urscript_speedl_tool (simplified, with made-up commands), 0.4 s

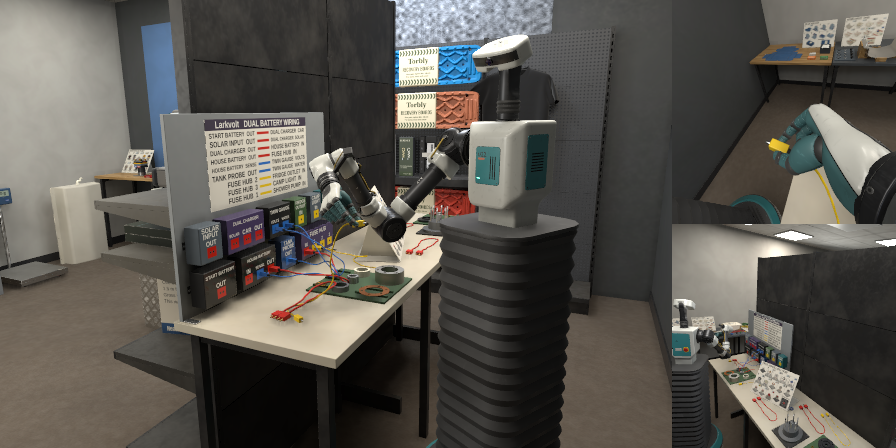R 48 282 1309, 63 72 -28, -42 1 -91, 4, tips 15 32 124, 16 58 125, 7 45 62, -10 43 56, -22 42 51. Base. Camera 1453, 0 21 98, 100 2 0

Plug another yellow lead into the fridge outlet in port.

speedl(in_tool([0.163, -0.036, -0.187, 0.01, 0.04, -0.19]), a=5)
rq_move(255)
set_thumb([0.001, -0.018, 0.008])
set_index([-0.002, 0.015, 0.008])
set_middle([0.000, 0.000, 0.000])
set_ring([0.000, 0.000, 0.000])
set_little([0.000, 0.000, 0.000])
set_base([0.000, 0.000, 0.000])
